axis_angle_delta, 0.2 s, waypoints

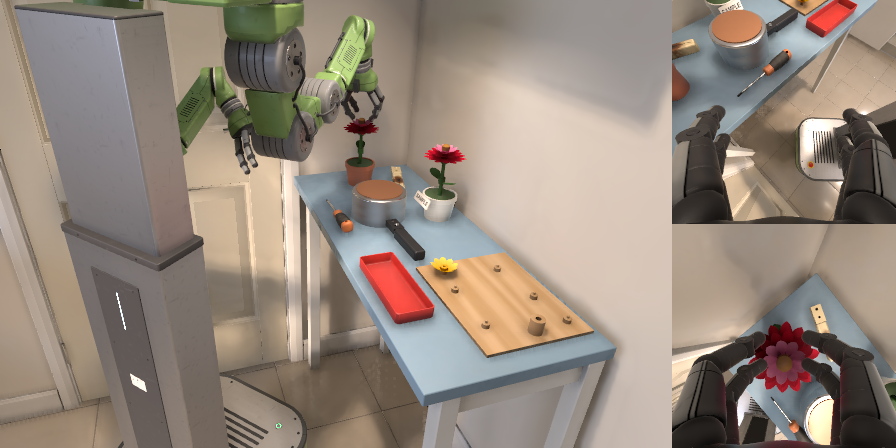R 673 -95 224, 33 6 -94, 18 -98 0, 40, tips 18 -28 147, 18 28 147, -18 29 147, -18 -29 147. L 364 37 150, -1 -69 -73, -100 0 2, 126, tips 18 74 147, 18 -74 147, -18 -74 147, -18 74 147. Base. Camera -639 -762 644, 76 44 -48, 51 -86 2

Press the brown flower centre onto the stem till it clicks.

right position: 0.0 0.0 1.7; gripper: 4.0; thumb: 0.0 0.0 0.0; index: 0.0 0.0 0.0; middle: 0.0 0.0 0.0; ring: 0.0 0.0 0.0
left position: 0.0 0.0 0.0
base: 0.0 0.0 0.0
